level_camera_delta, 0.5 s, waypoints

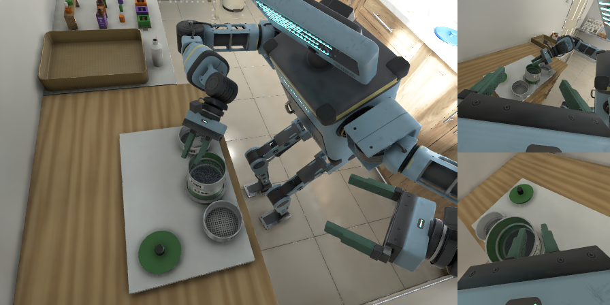R -26 632 409, -33 62 -71, -90 0 43, 30. L 257 405 188, -77 32 55, 60 5 80, 110. Camera 771, 10 82 56, 99 -13 0

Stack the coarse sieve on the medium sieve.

R554467458500494500500 L500500500
